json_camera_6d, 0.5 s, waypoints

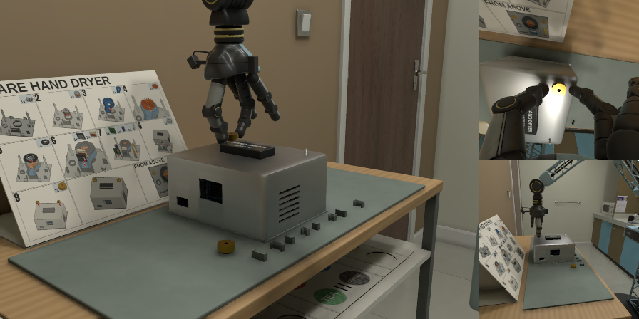R -17 -62 1047, 2 96 26, 58 -23 78, 37, tips 0 -32 176, 30 123 158, 0 29 178, -30 124 157. Camera 339, -1 -97 -24
{"arm": {"position": [-0.017, -0.062, 1.047], "rotation": [-0.817, -0.136, 0.561, 0.577, -0.229, 0.784], "gripper": 0.037, "thumb": [0.000, -0.032, 0.176], "index": [0.030, 0.123, 0.158], "middle": [0.000, 0.029, 0.178], "ring": [-0.030, 0.124, 0.157]}}

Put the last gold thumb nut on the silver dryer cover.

{"arm": {"position": [-0.017, -0.080, 1.034], "rotation": [-0.836, -0.117, 0.536, 0.548, -0.231, 0.804], "gripper": 0.038, "thumb": [0.000, -0.031, 0.176], "index": [0.030, 0.124, 0.157], "middle": [0.000, 0.030, 0.178], "ring": [-0.030, 0.125, 0.157]}}
